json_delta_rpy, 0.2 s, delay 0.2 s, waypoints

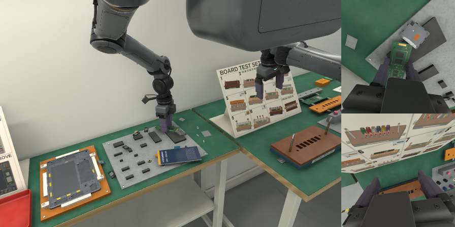R 238 -350 174, 1 -20 -98, -4 -98 20, 94. L 443 43 20, 0 0 -100, -64 77 0, 43. Base. Camera -362 405 587, 78 -38 -49, -46 -89 -6

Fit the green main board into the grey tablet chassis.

{"right": {"position": {"x": 0.7, "y": -0.7, "z": 1.0}, "rotation": {"roll": 0.2, "pitch": -0.1, "yaw": -0.4}}, "left": {"position": {"x": 1.2, "y": -1.7, "z": 1.1}, "rotation": {"roll": 0.1, "pitch": -0.1, "yaw": 0.0}, "grip": 0.40}, "base": {"forward": 0.7, "left": 0.0, "turn_left": 0.0}}
